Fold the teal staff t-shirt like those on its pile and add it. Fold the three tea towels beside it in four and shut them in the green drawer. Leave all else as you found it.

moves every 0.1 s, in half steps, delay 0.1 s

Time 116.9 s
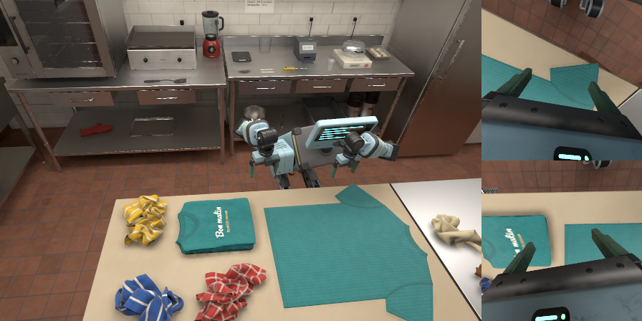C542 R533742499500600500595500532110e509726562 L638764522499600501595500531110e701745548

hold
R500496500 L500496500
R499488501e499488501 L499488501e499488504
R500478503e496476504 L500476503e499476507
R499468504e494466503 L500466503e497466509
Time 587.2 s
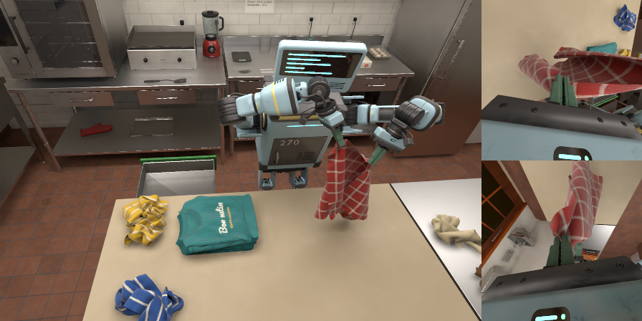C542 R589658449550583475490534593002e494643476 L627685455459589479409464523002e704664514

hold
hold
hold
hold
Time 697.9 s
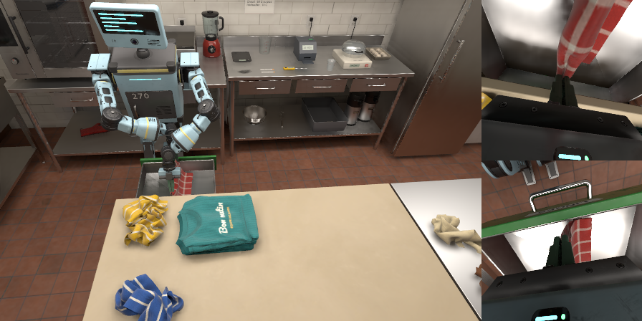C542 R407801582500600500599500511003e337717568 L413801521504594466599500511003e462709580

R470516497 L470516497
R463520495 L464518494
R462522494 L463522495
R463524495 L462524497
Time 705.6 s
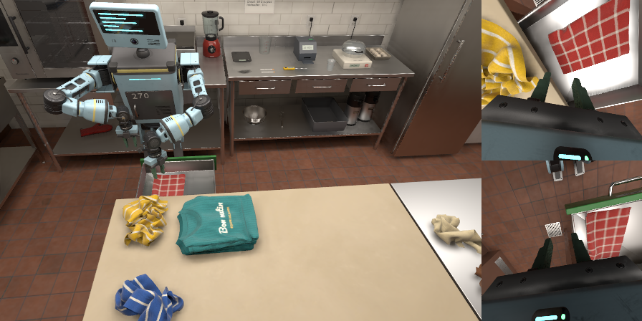C542 R345773582500600500599500512037e276690565 L400775524503600491551507586042e456701577

R460490501e457490519 L518496495506466503500
R462492502e458492521 L517494494506466503500
R462494502e458494524 L517496494504464504500
R462494502e458494527 L517498491504464504500
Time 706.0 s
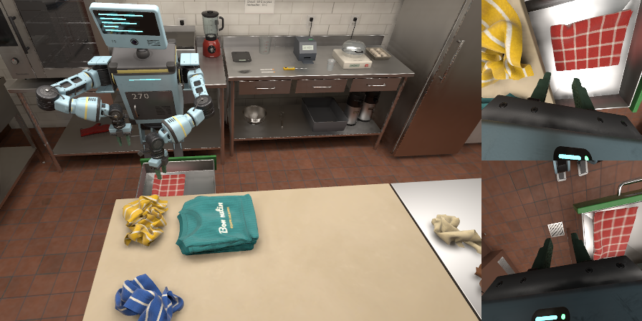C542 R336771583500600500599500512037e266689569 L404774523502600496526503596042e457701577

R463496504e461494526 L514500491506468503500
R470498502 L510500493506474503500
R480498501 L508500494504480501500
R489498500
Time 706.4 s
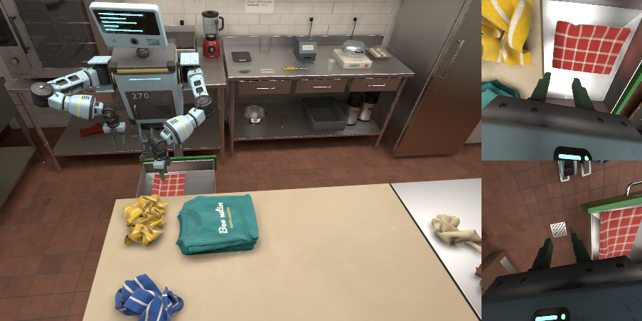C542 R329770583500600500599500512037e258687575 L407774522500600500502500600042e457702577

L501500499500498500500
hold
hold
B504500500
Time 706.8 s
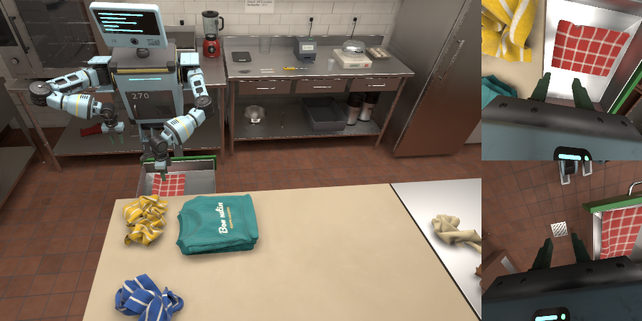C542 R327770583500600500599500512037e256687576 L408774521500600501497499600042e457702577

B517500500
B531500500
B539500500
B537500500
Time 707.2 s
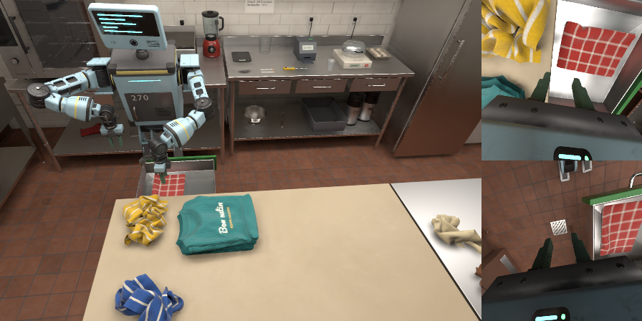C542 R328770575500600499599500512037e257687569 L409773513500600501497499600042e458702570

B525500500
hold
hold
hold
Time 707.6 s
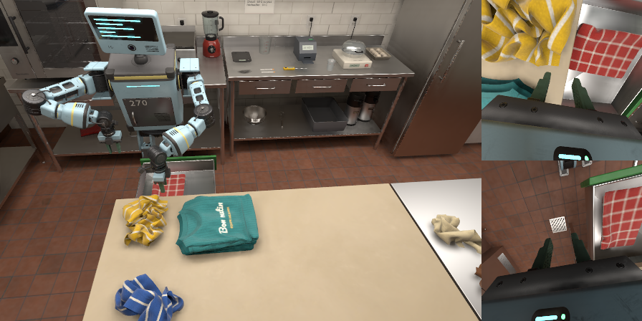C542 R330770565500600500599500512037e259687558 L410774503500600501497499600042e459702559

hold
hold
hold
hold
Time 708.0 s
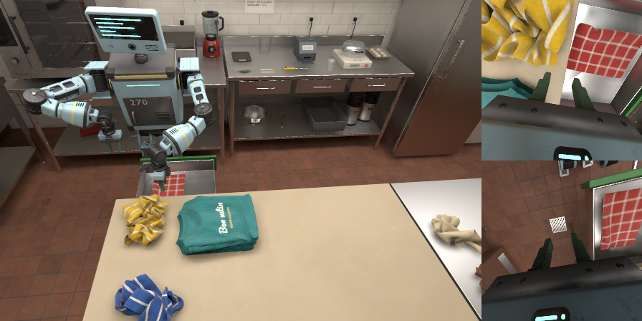C542 R329770566500600500599500512037e259687558 L410774503500600501497499600042e459702560

hold
hold
hold
L500512494
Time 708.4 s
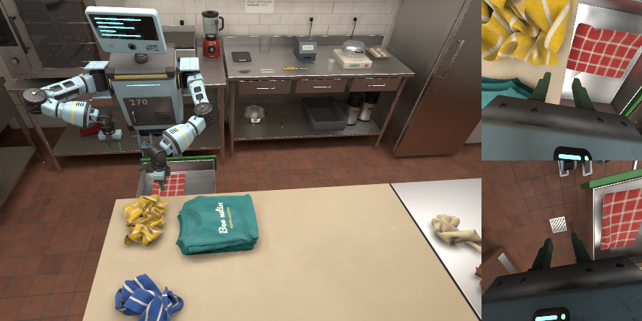C542 R329770566500600500599500512037e259687558 L410774504500600501497499600042e459702560

L498524487500498500497
L498540479500496500500
L498550473500496500497
L499554472497496500500
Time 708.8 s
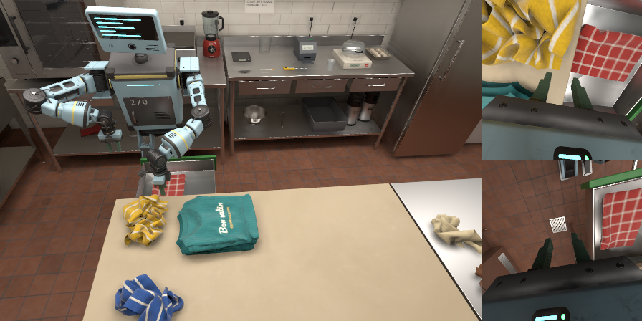C542 R329770566500600500599500512037e259687558 L410780500500600501495499600037e455705559

L496550472497496500500
L497540477
L498530484
L500516492
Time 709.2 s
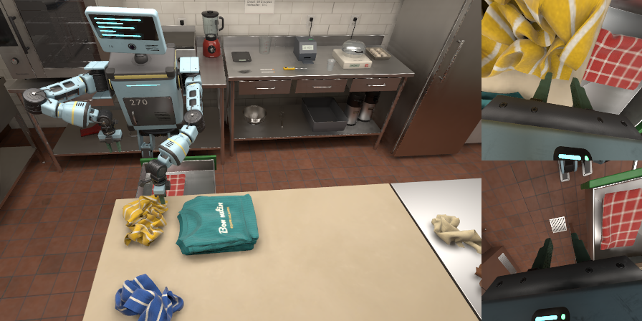C542 R329770566500600500599500512037e259687558 L409790495500600501493499600037e446712558

L500504497500498500497
hold
L500500500
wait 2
L500502500
L500506500
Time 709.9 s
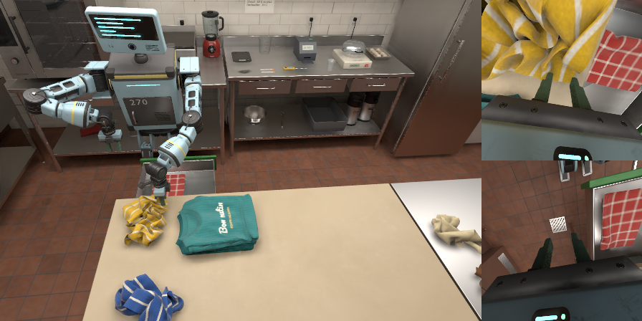C542 R329770566500600500599500512037e259687558 L409792494500600501493499600034e444713558

L500510500
L500512500
L500512500
L500512500497500500500
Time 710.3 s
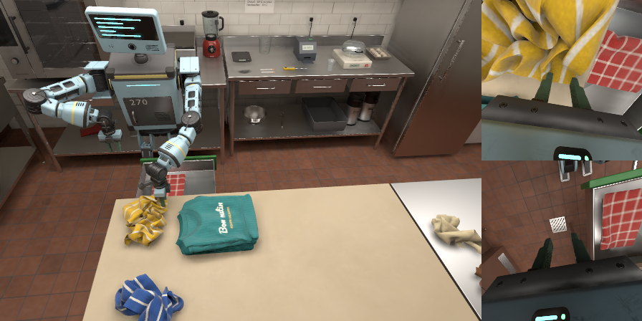C542 R329770566500600500599500512037e259687558 L409794494500600501493499600034e443714559

L500512500
L501512501
L500500500
hold
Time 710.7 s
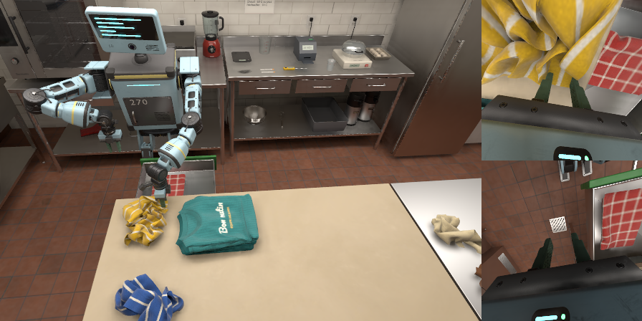C542 R329770566500600500599500512037e259687558 L409796494500600499493501600034e443715559

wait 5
L500502500
L500504500
L500506500
hold
